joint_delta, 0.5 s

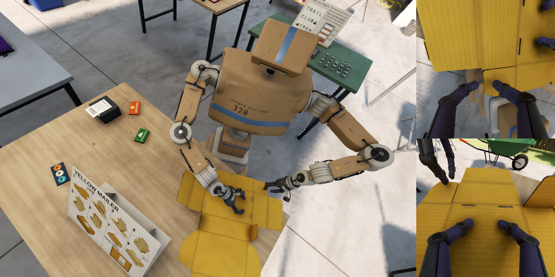R joints 70 8 -91 62 -38 15 141, 444 69 17, 0 75 -66, 100 0 0, 44, tips 0 -31 146, 0 30 146. L joints 98 41 -118 115 -51 -1 -110, 338 201 22, 0 -28 -96, 0 -96 28, 25, tips 0 21 146, 0 -20 147. Torso joints 474. Base. Camera 721 -193 952, -54 2 -84, -20 97 15

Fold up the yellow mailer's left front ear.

R497488489476498507492515t500500501i500515502 L497489502496499499506501t500500500i500500500 B500500500
